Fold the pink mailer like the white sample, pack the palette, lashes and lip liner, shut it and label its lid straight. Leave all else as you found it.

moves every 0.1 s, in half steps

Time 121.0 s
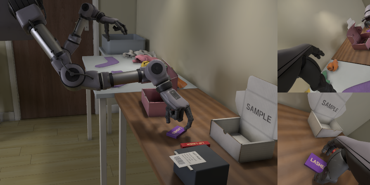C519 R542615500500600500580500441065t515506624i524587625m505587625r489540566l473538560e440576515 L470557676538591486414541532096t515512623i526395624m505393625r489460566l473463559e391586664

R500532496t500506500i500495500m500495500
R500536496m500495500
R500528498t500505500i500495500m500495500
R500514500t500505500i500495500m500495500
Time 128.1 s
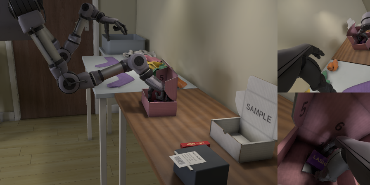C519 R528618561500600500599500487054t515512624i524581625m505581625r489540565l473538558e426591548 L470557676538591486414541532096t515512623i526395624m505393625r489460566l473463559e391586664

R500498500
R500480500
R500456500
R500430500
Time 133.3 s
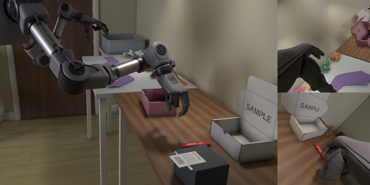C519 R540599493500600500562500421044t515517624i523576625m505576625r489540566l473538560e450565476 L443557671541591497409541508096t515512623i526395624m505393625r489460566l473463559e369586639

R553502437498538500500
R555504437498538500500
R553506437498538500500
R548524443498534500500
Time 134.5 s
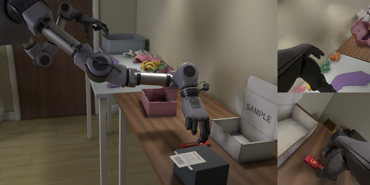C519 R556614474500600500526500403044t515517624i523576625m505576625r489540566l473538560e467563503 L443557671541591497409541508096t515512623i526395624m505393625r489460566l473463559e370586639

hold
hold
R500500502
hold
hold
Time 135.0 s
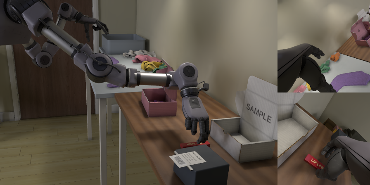C519 R556614474500600500526500403044t515517624i523576625m505576625r489540566l473538560e467563503 L443557671540591497409541508096t515512623i526395624m505393625r489460566l473463559e370586639

hold
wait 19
R496520500500506500500t500502500i500498500m500498500
R494536501500510500500t500505500i500495500m500495500
R496538504
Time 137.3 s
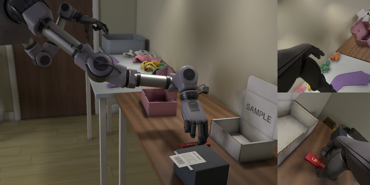C519 R555618474499600500523500403040t515519624i523575625m505574625r489540566l473538560e467563506 L443557671540591497409541508096t515512623i526395624m505393625r489460566l473463559e370586639

R500526500t500504500i500495500m500495500
R500514500t500504500i500495500m500495500
Ri500495500m500495500
Rt500504500i500495500m500495500
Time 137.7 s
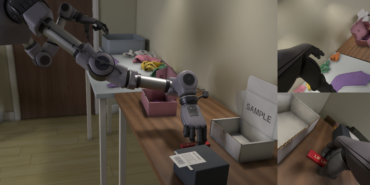C519 R555622474500600500522500402029t515524624i522568625m505568625r489540566l473538560e468563508 L443557671541591497409541508096t515512623i526395624m505393625r489460566l473463559e370586639

Rt500504500i500495500m500495500
Rt500504500i500495500m500495500
Rt500504500i500495500m500495500
Rt499500500i500495500m500495500
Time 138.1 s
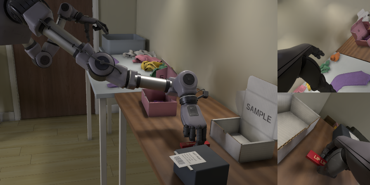C519 R555622475500600500522500402021t515526625i522563626m505562626r489540566l473538560e468563508 L443557671541591497409541508096t515512623i526395624m505393625r489460566l473463559e369586639

Rt500504499i500499499m500499499
Rt501509498i500497499m500498498r500500498l500500498
R500502500t501515496i500496498m500496497r500500497
Rl500500497
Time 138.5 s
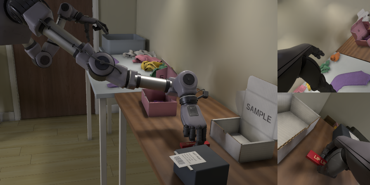C519 R555622474500600500522500402019t515528624i522562625m505562625r489540564l473538558e468563508 L443557671540591497409541508096t515512623i526395624m505393625r489460566l473463559e369586639

Rt501513497i499494498m500494498r500500497
Rr500500497l500500498
Rl500500498
Rr500500497l500500498
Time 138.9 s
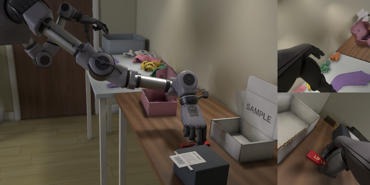C519 R555622474500600500522500402019t515528624i522563625m505562625r489540561l473538556e468563508 L443557671540591497409541508096t515512623i526395624m505393625r489460566l473463559e369586639

hold
Rr500501497l500501498
R500490500
R500472500
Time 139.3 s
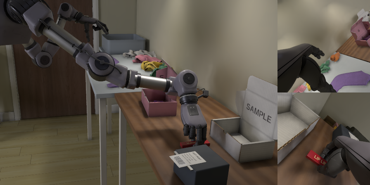C519 R555620474500600500522500402019t515528624i522563625m505562625r488541557l473538553e468563507 L443557671540591497409541508096t515512623i526395624m505393625r489460566l473463559e370586639

R500448498r500501499l500501498
R500428500
R500416498500502500500
R500412500r500501499l500501499
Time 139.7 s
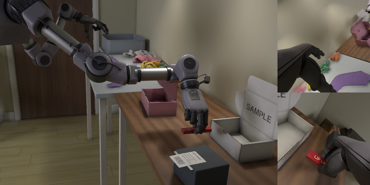C519 R555605474500600500521500402019t515528624i522563625m505562625r488542557l472539551e467562501 L443557671540591497409541508096t515512623i526395624m505393625r489460566l473463559e369586639

R500436500500500500500
R500472500
hold
hold
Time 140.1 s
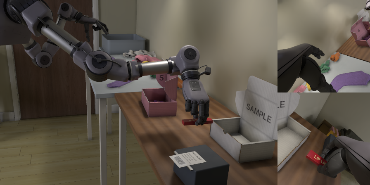C519 R555599474500600500521500402019t515528624i522563625m505562625r488543556l472540551e467560499 L443557671540591497409541508096t515512623i526395624m505393625r489460566l473463559e369586639

hold
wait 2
B500501499
B502505490
B504513473
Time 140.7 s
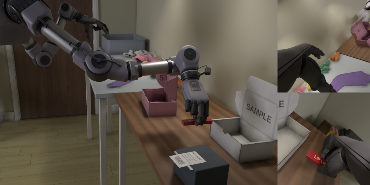C519 R554599473500600500521500402019t515528624i522563625m505562625r488543556l472540551e466560499 L444557671540591496409541509096t515512623i526395624m505393625r489460566l473463559e370586640

B507522455
B509528443
B511531438
B510529441
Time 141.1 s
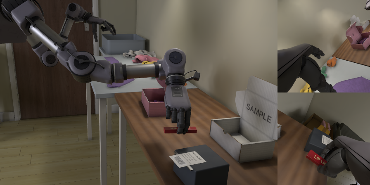C519 R535599455500600500505500400019t515528624i522563625m505562625r488543556l472540551e452560494 L456557668539591490411540522096t515512623i526395624m505393625r489460566l473463559e378586647

B508524451
B505516467
B502507486
hold
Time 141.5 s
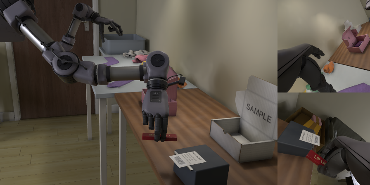C519 R520599445500600500495500400019t515528624i522563625m505562625r488543556l472540551e442560491 L464557664538591486414540532096t515512623i526395624m505393625r489460566l473463559e385586652

Rt502513497
hold
hold
hold
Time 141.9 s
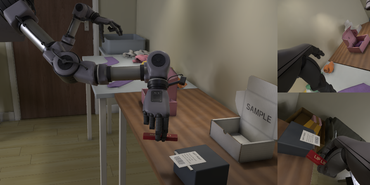C519 R521599445500600500495500400019t515528624i522563625m505562625r488543556l472540551e442560492 L464557664538591486414541531096t515512623i526395624m505393625r489460566l473463559e385586652

hold
hold
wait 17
R496500536500484500500
R494500572500468500500
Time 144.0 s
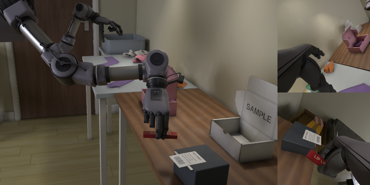C519 R521599447500600500499500400019t515528624i522563625m505562625r488543556l472540551e440562491 L464557664538591486414541531096t515512623i526395624m505393625r489460566l473463559e385586652

R489502587500462500500
R489500587502460500500
R491498588502460500500
R493498588502462500500
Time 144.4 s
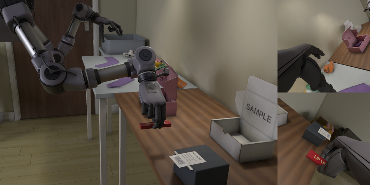C519 R518599468500600499531499405019t515528624i522563625m505562625r488543556l472540551e430569487 L464557664538591486414541531096t515512623i526395624m505393625r489460566l473463559e385586652

R490500589502460500500
R491500588502460500500
R491500586502460502500
R493498586500460502500
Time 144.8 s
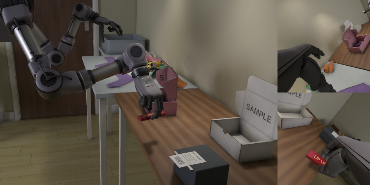C519 R516599486500600500557500418019t515528624i522563625m505562625r488543556l472540551e425575490 L464557664538591486414541531096t515512623i526395624m505393625r489460566l473463559e385586652

R493500586500462500500
R491500588502462500500
R491500586502462500500
R493500586502462500500
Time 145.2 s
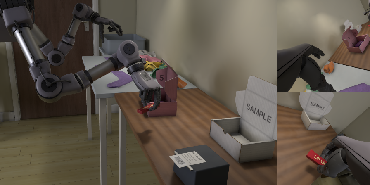C519 R514599502500600500575500434019t515528624i522563625m505562625r488543556l472540551e422582498 L464557664538591486414541531096t515512623i526395624m505393625r489460566l473463559e385586652

R493500588502460500500
R491498588500460500500
R491498586500462500500
R491500586502462500500
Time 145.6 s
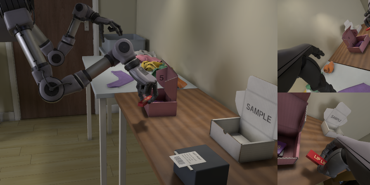C519 R512598523500600500592500462019t515528624i522563625m505562625r488543556l472540551e420588510 L464557664538591486414541531096t515512623i526395624m505393625r489460566l473463559e385586652

R493500586502462500500
R493500586500460500500
R491498588500460500500
R491500588502462500500
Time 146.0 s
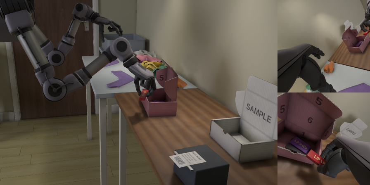C519 R510598542500600499599500490019t515528624i522563625m505562625r488543556l472540551e418591524 L464557664538591486414541531096t515512623i526395624m505393625r489460566l473463559e385586652

R497500586502462500500
R509502583502464500500
R539508567500474500500
R571512550500486500500
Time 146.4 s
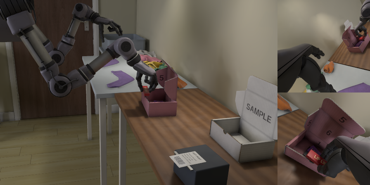C519 R512599556500600500599500511019t515528624i522563625m505562625r488543556l472540551e420591538 L464557664538591486414541531096t515512623i526395624m505393625r489460566l473463559e385586652

R583522531
R575532518
R545552509
R514562503
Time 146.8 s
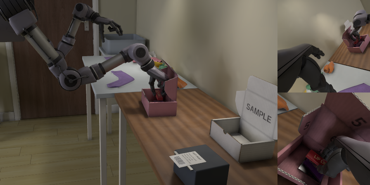C519 R528608562499600500599501513019t515528624i522563625m505562625r488543556l472540551e429585543 L464557664538591486414541531096t515512623i526395624m505393625r489460566l473463559e385586652

R498558498
R498538498
R502518498
hold
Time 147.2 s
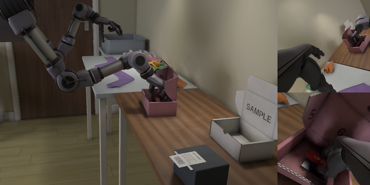C519 R527615562500600500599500513019t515528624i522563625m505562625r488543556l472540551e427587542 L464557664538591486414541531096t515512623i526395624m505393625r489460566l473463559e385586652

hold
hold
hold
hold
R500498498500498500500
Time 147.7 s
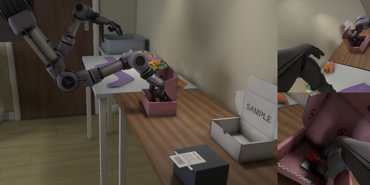C519 R527615562500600500599500513019t515528624i522563625m505562625r488543556l472540551e427587542 L464557664538591486414541531096t515512623i526395624m505393625r489460566l473463559e385586652

hold
hold
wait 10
Rt500513496
hold
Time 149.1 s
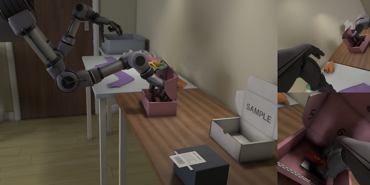C519 R527615561500600500599500514019t515528624i522563625m505562625r488543556l472540551e427587542 L464557664538591486414541531096t515512623i526395624m505393625r489460566l473463559e385586652

hold
hold
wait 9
Rt502513497
hold
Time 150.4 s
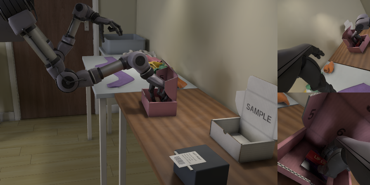C519 R527615561500600500599500514019t515528624i522563625m505562625r488543556l472540551e427587542 L464557664538591486414541531096t515512623i526395624m505393625r489460566l473463559e385586652

hold
hold
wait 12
Rt502512497i500495499
Rt501505499i500498499m500497499
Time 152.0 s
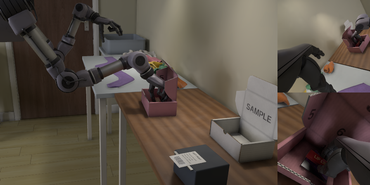C519 R527615561500600500599500514019t515528624i522563625m505562625r488543556l472540551e427587542 L464557664538591486414541531096t515512623i526395624m505393625r489460566l473463559e385586652

Rt499500500i500500499m500501500
Rt499499500i500501500
Rm500501500
Rt500499500m500501500
